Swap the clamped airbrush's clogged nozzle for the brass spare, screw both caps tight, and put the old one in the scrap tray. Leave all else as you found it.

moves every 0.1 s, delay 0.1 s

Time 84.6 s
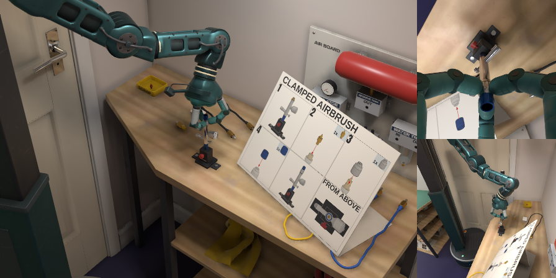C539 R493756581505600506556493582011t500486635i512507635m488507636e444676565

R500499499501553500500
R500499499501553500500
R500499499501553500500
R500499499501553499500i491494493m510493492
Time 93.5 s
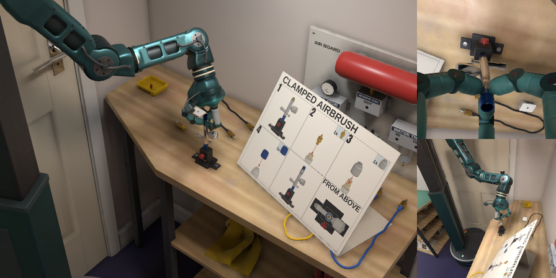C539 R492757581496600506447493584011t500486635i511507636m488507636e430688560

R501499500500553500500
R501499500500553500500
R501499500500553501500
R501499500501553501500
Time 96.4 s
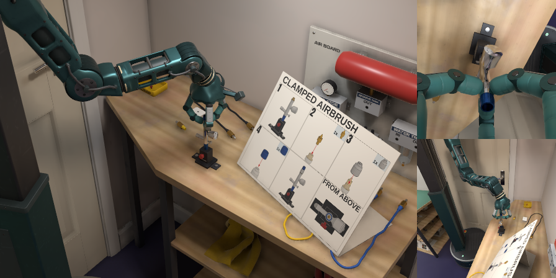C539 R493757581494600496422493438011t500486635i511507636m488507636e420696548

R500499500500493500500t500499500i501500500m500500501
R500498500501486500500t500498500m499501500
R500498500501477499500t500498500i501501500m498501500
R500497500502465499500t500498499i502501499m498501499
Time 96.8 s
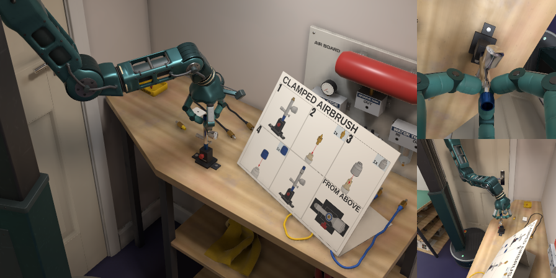C539 R493756581495600496429493430014t500484636i513507637m487508637e421696548

R500496500502455499500t500497499i503501499m497502499
R501496500503449499500t500497500m498501500
R501497500504448499500t500499501i502501500
R501497500503448500500
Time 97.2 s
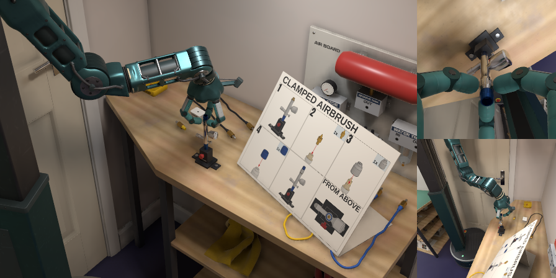C539 R493755581499600496481496402020t500481635i515509636m484509636e426694547

R500497500502448501500t500500501
R500496500501449501500m499500500
R500496500501450501500
R500496500500459501500
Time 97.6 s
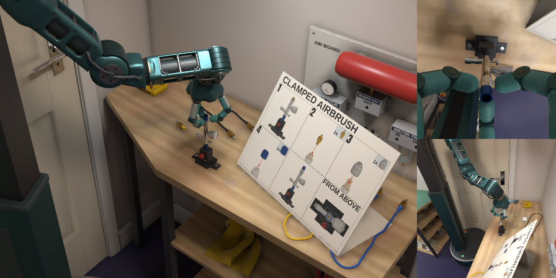C539 R493754581501600500553500415021t500481636i516509636m484509636e439686549

R500497501500470501500i500500501
R500499500500484500500
R500499500500494500500
hold
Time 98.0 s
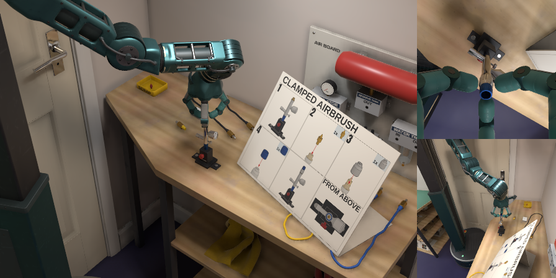C539 R493753581500600501585500447022t500481637i516509637m483510636e447678553

hold
hold
hold
R501500500
R501500500
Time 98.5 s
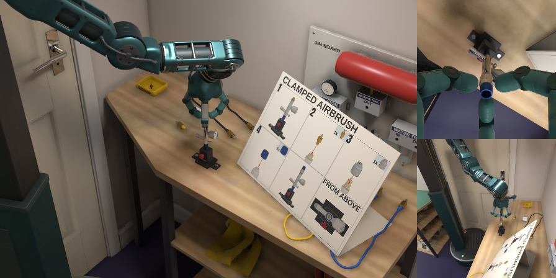C539 R493753581500600500585501448022t500481637i516509637m483510636e447677553

R501500500
hold
hold
R499500500t500503500i497498500m502499500
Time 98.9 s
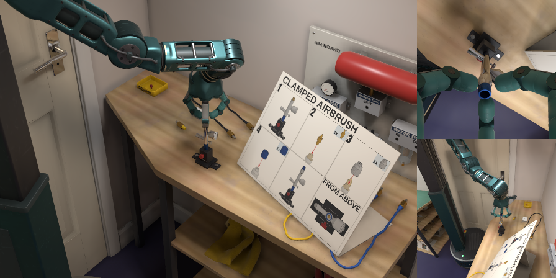C539 R493753581500600500585501448022t500481637i516509637m483510636e448677554

R498501500499501500500t500505500i495497500m504498500
Rt500505500
R500500501t500504500i495497499m504498500
Rt500504500i499500499m504498500
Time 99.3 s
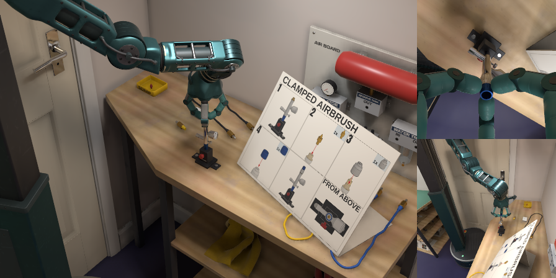C539 R493753581500600500585500447013t500486637i512507637m487508636e447677554

R500500500500501499500t500499499m502499500
R500500500500507500500t500505496i491495494m508495494
R500500500500516500500t500511492i484491488m514492488
R500500500500526500500t500512492i484491487m515492487
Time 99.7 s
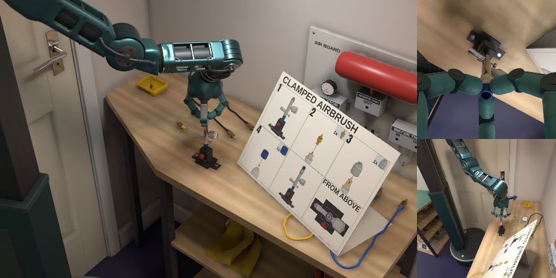C539 R493753581500600499581500441010t500487636i511506636m488507636e446678553

R499499500500534500500
R499499500501537500500i484491487m516491486
R499499500501538499500t500513490i482490485m518490484
R499499500500538499500t500514488i481489482m520489481
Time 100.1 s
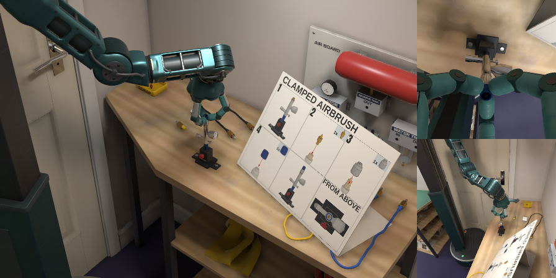C539 R493753581500600500545500411009t500487636i510506636m488507636e439685549

R499500500500538500500t500515488i480488481m520488480
R499500500500538500500
R499499500500539500500
R499499500500539500500
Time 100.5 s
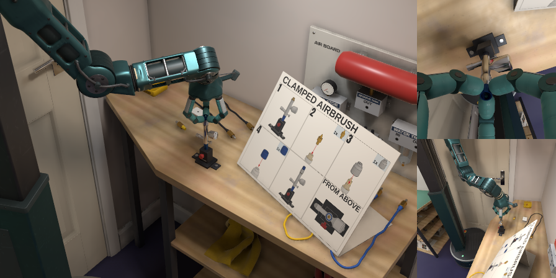C539 R493753581500600500499500400009t500487636i511506636m488507636e429692547

R499500500500539499500
R499500501500539499500
R499500501500537499500
R500499501500530500500
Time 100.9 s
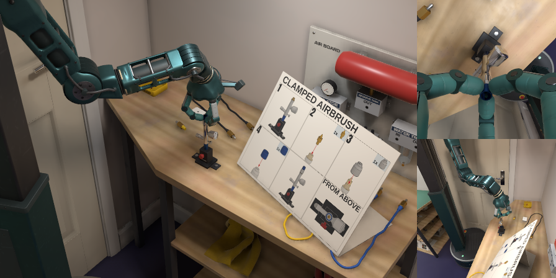C539 R493753581500600500441500419009t500487636i511506636m488507636e420696546

R500500501500523500500
R500500501499513499500
R500500501499505499500
hold
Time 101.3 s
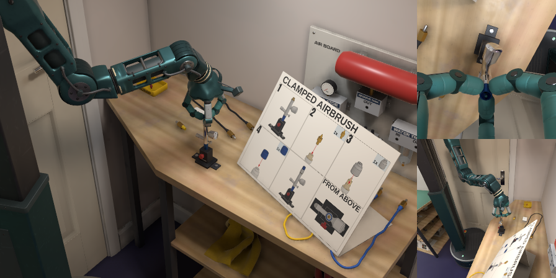C539 R493753581500600500422500438009t500487636i511506637m488507636e417698547

hold
R500500501500503500500t500508494i489493491m512493491
R500499501500506500500t500499500i499500500m501500500
Ri501500500m499500500
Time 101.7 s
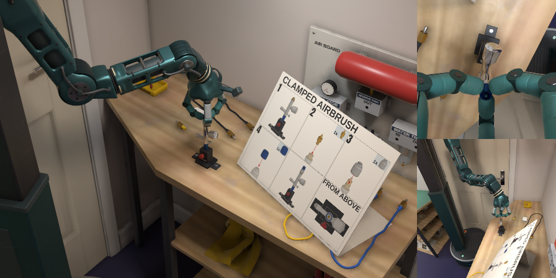C539 R493753581500600501420501440009t500487636i511506637m488507636e417698547

R500497501499502500500t500498500i501501500m498501500
R499487500499500500500t500498500i502501500m498501500
R496476499499498500500t500497500i502501499m498501500
R489466495500493500500t500492500i508504499m493504500
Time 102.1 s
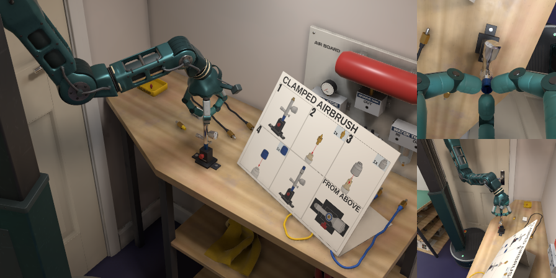C539 R493749581500600500418500442014t500485637i513507637m486508637e417698547

R482462491500488500500t500488500i512507500m489506500
R477461489500485501500t500485502i514508502m485508503
R476463489499484501500t500488503i512507504m488507504
R479471490499486501500m493504504
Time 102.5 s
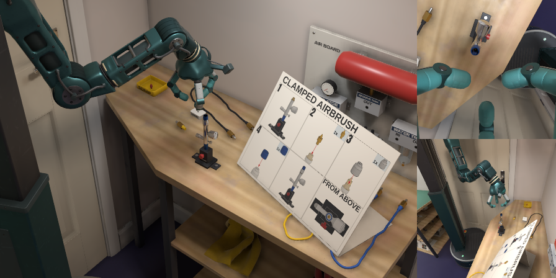C539 R485733578501600500429501429043t500470638i526515638m474515638e414699545

R483481492499488501500
R490491495i501501501
R496497498500497501500
hold
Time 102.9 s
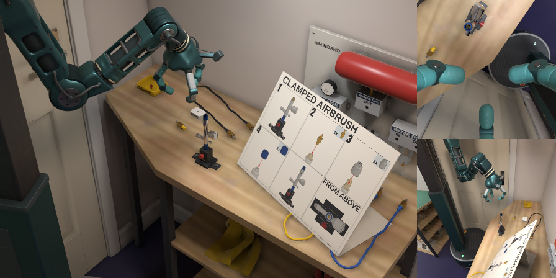C539 R479726575501600500440500420054t500465640i531518641m469518641e412700544

Rt500499501
hold
Rt500499501
hold
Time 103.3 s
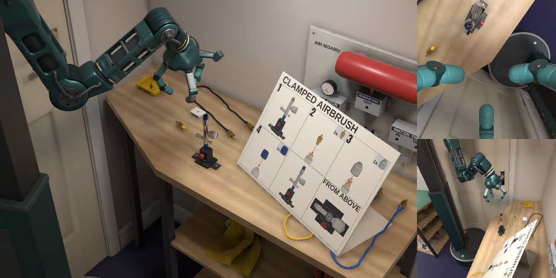C539 R479726575500600500440500420055t500465641i531518641m469518641e413700544

hold
hold
hold
hold
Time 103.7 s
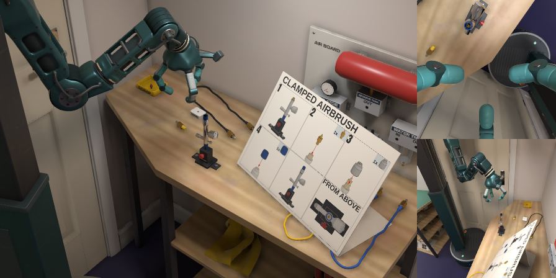C539 R479726575500600500440500420055t500464641i531518641m469518641e413700544

done
